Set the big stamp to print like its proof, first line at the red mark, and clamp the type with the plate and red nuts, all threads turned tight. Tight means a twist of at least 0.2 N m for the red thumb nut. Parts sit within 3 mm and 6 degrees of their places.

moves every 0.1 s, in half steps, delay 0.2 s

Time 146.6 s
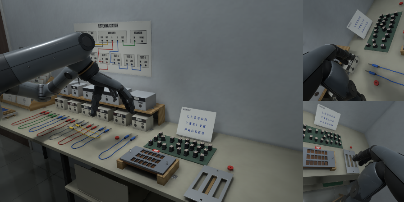C519 R463564418500600500593500537096t517487622i529606624m506607625r482607621e393533336 L432591530499600500407499462096t517513622i529394623m506393625r482393621e338588554

hold
Rm500498500
Rm500481499r501490501
Rm500456486r504458495
Ri500499500m500446464r505437468
Rm500460458r503450449
Rm500483470r501479455
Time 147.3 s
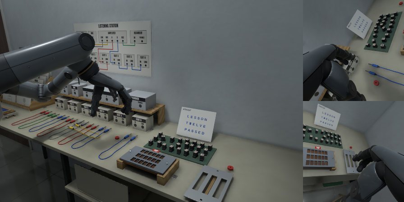C519 R463564418500600500593500537079t517487622i529605624m506561608r486561613e393533336 L432591530499600500407499462096t517513622i529394623m506393625r482393621e338588554

hold
Rm500499494r500500493
Ri500499501m500500496r500500498
R500498500t500506502i499489502
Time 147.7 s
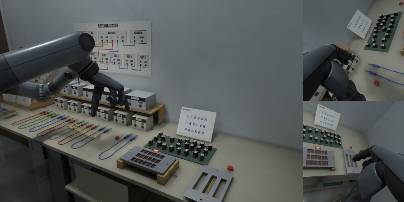C519 R463564418500600500593500537071t517487622i529605624m506544578r487540568e393532336 L432591530499600500407499462096t517513622i529394623m506393625r482393621e338588554

R500496500t500511502i498484502
Rt500512501i499487500
Rt500512500i499491499
Rt500510500i499490500
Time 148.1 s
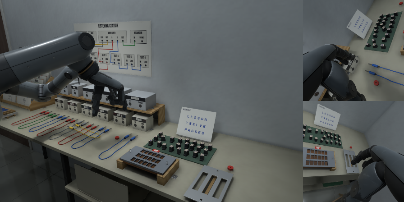C519 R463564418500600500593500537053t517497624i527590625m506544575r487540567e393532336 L432591530499600500407499462096t517513622i529394623m506393625r482393621e338588554

Rt500511500i499488500
Rt500512500i499488500
R500498500t500510500i499488500 L500498500
R500490500t500509500i500495500e500490500 L500490500e500490500
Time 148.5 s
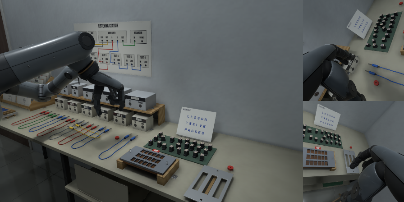C519 R463564418500600500593500537032t517511624i526576625m506544575r487540567e393532336 L432591530499600500407499462096t517513622i529394623m506393625r482393621e338588554

R500474500t500507500i500495500e500474500 L500474500e500474500
R498458501t500508500e500460500 L498458501e500460500
R497448499t500506499i499489498m500500499r500500499e500456500 L498448501e503454501
R498448501t500501500i500499500e501458502 L497448499e504454500
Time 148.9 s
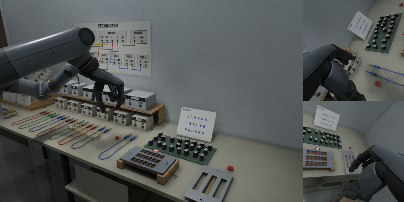C519 R463559418500600500593500537019t517521624i525569625m506544575r487540567e393528336 L432585530499600500407499462096t517513622i529394623m506393625r482393621e339583554

R500456500t500504499i500497499e501460502 L500456500e502460499
R500462500t500501500i501504501e500462500 L500462500e500462500
R500464500m500500501e500462500 L500464500e498462501
R500462500e500462500 L500462500e498462501
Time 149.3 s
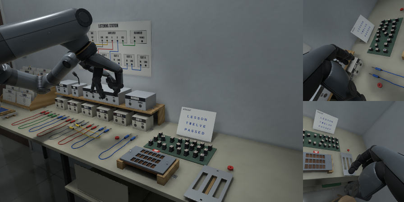C519 R463549418500600500593500537012t517526623i525565624m506544574r487540566e393519336 L432575530499600500407499462096t517513622i529394623m506393625r482393621e339574554

R500466500e499462498 L500466500e497464499
R500478500e497466499 L500478500e493470498
hold
hold
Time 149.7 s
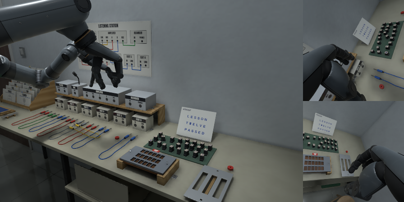C519 R463542418500600500593500537014t517525623i525567625m506544575r487540566e393511336 L432568530500600500407500462096t517513622i529394623m506393625r482393621e338566554

R500500500
hold
hold
B500500498
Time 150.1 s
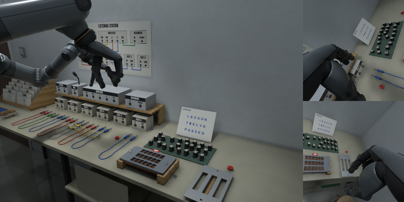C519 R463542418500600500593500537014t517525623i525567625m506544575r487540566e393510336 L432569530499600500407499462096t517513622i529394623m506393625r482393621e338566554

B500500490
B500500477
R501500497 B500500463
R500500494 L502498495 B500500452
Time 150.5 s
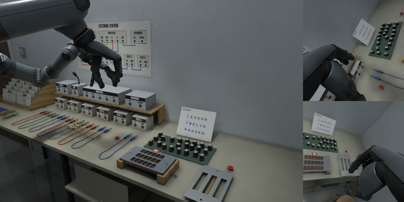C519 R463542415500600500594500534014t517525623i525567625m506544575r487540566e390510334 L435569527500600500406499465096t517513622i529394623m506393625r482393621e341566553

B500500443
R499500496 B500500435
L499500498 B500500429
R497498499 B500500424
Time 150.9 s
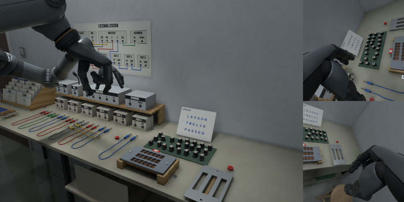C519 R457542390500600500598500518014t517525623i525567625m506544575r487540566e372510323 L448569505499600500402499481096t517513622i529394623m506393625r482393621e360566547

B500500422
B500500422
B500500424
B500500428
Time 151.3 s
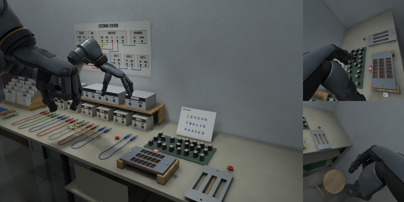C519 R442542358500600500600500495014t517525623i525567625m506544575r487540566e344510312 L460569472499600500400499504096t517513622i529394623m506393625r482393621e384566533

B500500434
R501500502 B500500443
B500500452
R501500504 B500500463
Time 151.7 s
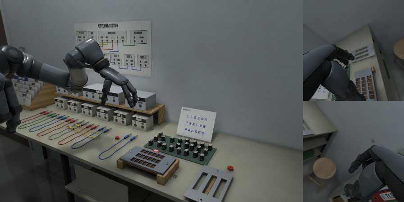C519 R424542333500600500597500475014t517525623i525567625m506544575r487540566e318510308 L464569442499600500403499524096t517513622i529394623m506393625r482393621e402566517

L500500504 B500500475
R501498504 B500500488
R503498503 L500500506 B503500498
B511500501
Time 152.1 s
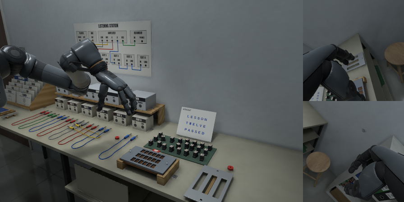C519 R415542324500600500595500467014t517525623i525567625m506544575r487540566e308510308 L464569429500600501405499532096t517513622i529394623m506393625r482393621e408566509

B523500501
R507504497 B535500500
B544500500
B552500500
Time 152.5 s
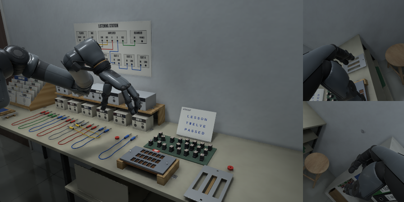C519 R423541323500600500595500468014t517525623i525567625m506544575r487540566e317510305 L471568428500600500405500531096t517513622i529394623m506393625r482393621e417566507

B558500500
B562500500
B563500500
B563500500
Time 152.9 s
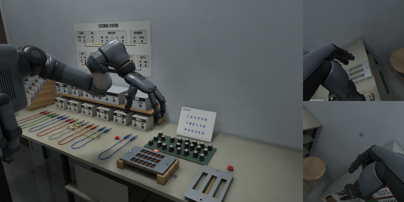C519 R447542315500600500595500468014t517525623i525567625m506544575r487540566e340510297 L495568420500600500405500531096t517513622i529394623m506393625r482393621e440566499

B560500500
B555500500
B548500500
B540500500
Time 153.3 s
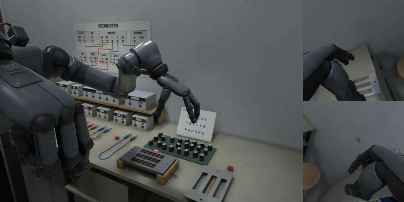C519 R472542306500600500595501468014t517525623i525567625m506544575r487540566e365510289 L521569411499600500405499531096t517513622i529394623m506393625r482393621e464566491

B529500500
B517500500
B507500501
B501500512
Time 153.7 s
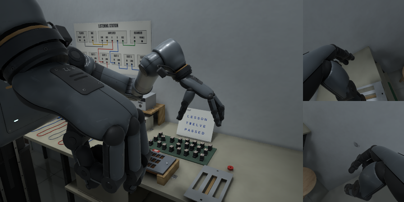C519 R486542302499600500595501468014t517525623i525567625m506544575r487540566e378510285 L534569407499600500405499531096t517513622i529394623m506393625r482393621e477566486

B499500530
R500498504 L500500504 B499500546
B500500548
B500500537
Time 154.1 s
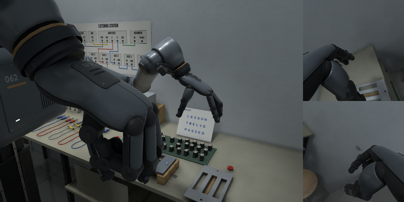C519 R492542309500600500597500475014t517525623i525567625m506544575r487540566e387510285 L532568418500600501403500524096t517513622i529394623m506393625r482393621e472566493

B500500517
R493500494 L495496493 B500500502
R492500490 B500500497
B500500500
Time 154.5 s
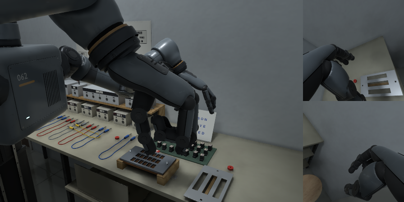C519 R500542319500600500598500482014t517525623i525567625m506544575r487540566e397510286 L533569430499600500401499517096t517513622i529394623m506393625r482393621e465566500

R503500501 B500500504
B500500508
B500500511
B500500512
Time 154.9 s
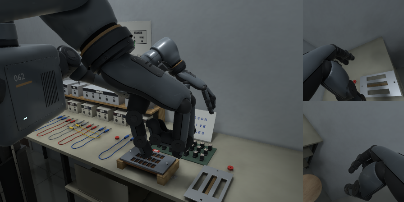C519 R500542319500600500598500482014t517525623i525567625m506544575r487540566e397510286 L533569430499600500401499517096t517513622i529394623m506393625r482393621e465566500

B500500511
B500500512
B500500513
B500500515
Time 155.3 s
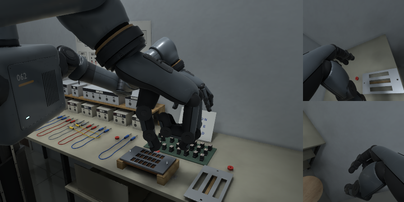C519 R503542323500600500599500486014t517525623i525567625m506544575r487540566e402510286 L532569435500600500401499513096t517513622i529394623m506393625r482393621e462566503

B500500515
B500500516
B500500516
B500500517
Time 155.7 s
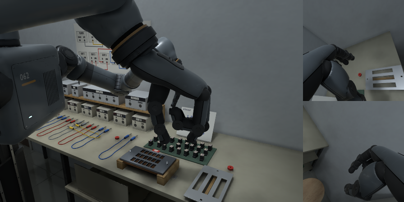C519 R507542329500600500600500490014t517525623i525567625m506544575r487540566e407510287 L531569442499600500400499509096t517513622i529394623m506393625r482393621e458566506

B500500517
B500500518
B500500518
B500500518
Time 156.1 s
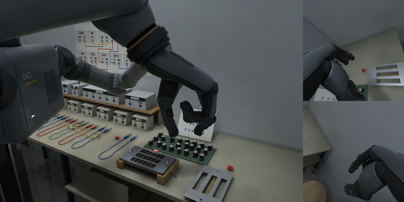C519 R512542335500600500600500495014t517525623i525567625m506544575r487540566e414510289 L529569450499600500400499503096t517513622i529394623m506393625r482393621e453566510

B500500517
B500500517
B500500517
B500500517
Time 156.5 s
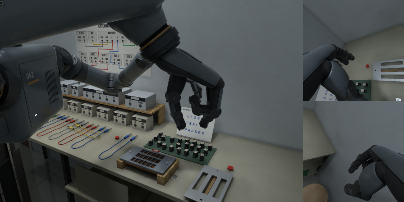C519 R516542342500600500600500501014t517525623i525567625m506544575r487540566e420510291 L527569458499600500400499498096t517513622i529394623m506393625r482393621e448566514

B500500516
B500500515
B500500514
B500500513
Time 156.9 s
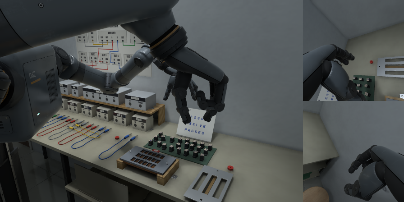C519 R519542349500600500600500506014t517525623i525567625m506544575r487540566e426510293 L524569465499600500400499493096t517513622i529394623m506393625r482393621e443566517

B500500512
B500500510
B500500509
B500500508
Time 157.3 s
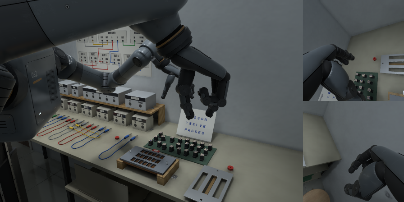C519 R521542354500600500600500509014t517525623i525567625m506544575r487540566e431510294 L523569470499600500401499490096t517513622i529394623m506393625r482393621e439566519

B500500507
B500500505
B500500503
B500500502
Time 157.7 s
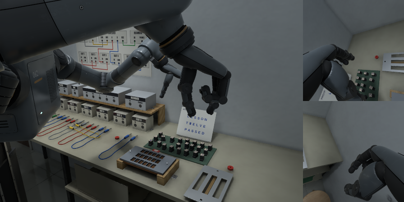C519 R522542357500600500599500511014t517525623i525567625m506544575r487540566e433510295 L521569473499600500401499488096t517513622i529394623m506393625r482393621e437566520

hold
hold
hold
hold
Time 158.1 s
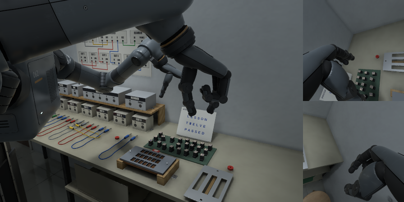C519 R523542357500600500599500512014t517525623i525567625m506544575r487540566e434510296 L521569473499600500401499487096t517513622i529394623m506393625r482393621e436566521

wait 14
B498500503
B493500516
B485500534
R495496504 L493498505 B479499549
B478499550
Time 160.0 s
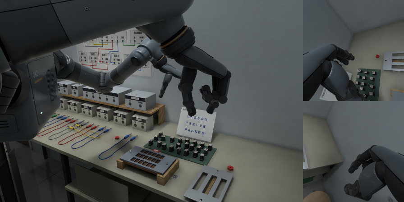C519 R523542360500600500599500514014t517525623i525567625m506544575r487540566e435510298 L518569476499600500401499485096t517513622i529394623m506393625r482393621e429566522

B483499537
B492500515
R510506492 L512502491 B499500506
B503500513
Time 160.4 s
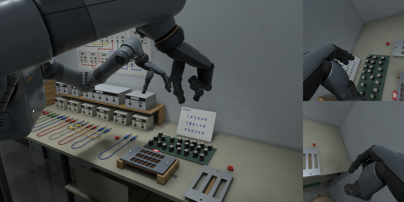C519 R518541379500600500596500527014t517525623i525567625m506544575r487540566e442510303 L499568493500600500404500472096t517513622i529394623m506393625r482393621e408566526

L506502498 B504500531
R497498508 L495500508 B504500547
B504500559
B505500566
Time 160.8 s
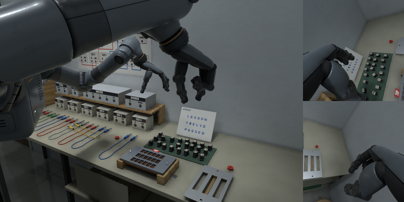C519 R523542385500600500595500532014t517525623i525567625m506544575r487540566e451510309 L497569498499600500406499467096t517513622i529394623m506393625r482393621e402566529

R501500502 L500500500 B506500571
L503500497 B507500575
B507500577
B506500576
